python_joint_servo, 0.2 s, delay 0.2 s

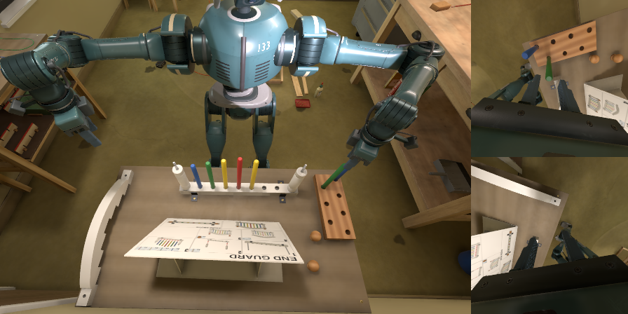R joints 111 76 -85 101 -79 114 -92, 387 -413 330, -1 0 -100, -87 -50 1, 48. L joints 111 69 -101 111 -80 96 -79, 409 333 248, 1 0 -100, 87 -50 0, 35. Torso joints 424. Base. Camera 726 -16 807, -50 0 -87, -2 100 1
right.servo_j([1.940, 1.322, -1.488, 1.769, -1.377, 1.991, -1.603])
right.gripper.move(0.048)
left.servo_j([1.944, 1.213, -1.761, 1.932, -1.401, 1.672, -1.375])
left.gripper.move(0.035)
torso.move(0.424)
base.move(0.000, 0.000, 0.000)

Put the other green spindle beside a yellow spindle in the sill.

left.servo_j([1.877, 1.221, -1.784, 1.946, -1.448, 1.604, -1.375])
left.gripper.move(0.027)
